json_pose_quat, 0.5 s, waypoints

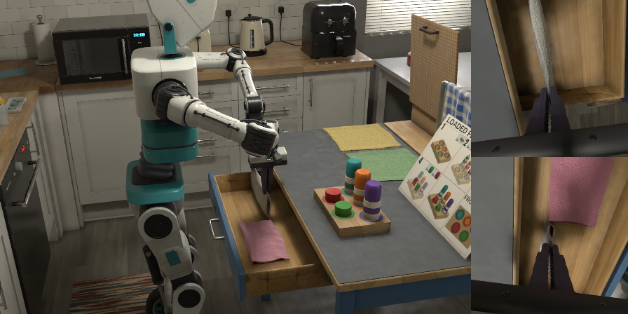R 367 -125 828, 0 17 -98, -100 -2 -1, 5. L 362 72 827, 0 0 -100, -100 -2 0, 5. Base. Camera 3 -1851 1776, 13 90 -42, 99 -16 -3
{"right": {"position": [0.367, -0.125, 0.828], "rotation": [0.064, -0.712, 0.697, 0.060], "gripper": 0.005}, "left": {"position": [0.362, 0.072, 0.827], "rotation": [0.003, -0.713, 0.701, 0.000], "gripper": 0.005}, "base": [0.000, 0.000, 0.000]}

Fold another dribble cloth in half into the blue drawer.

{"right": {"position": [0.334, -0.125, 0.803], "rotation": [0.063, -0.712, 0.697, 0.061], "gripper": 0.006}, "left": {"position": [0.330, 0.071, 0.802], "rotation": [0.002, -0.713, 0.701, 0.000], "gripper": 0.006}}
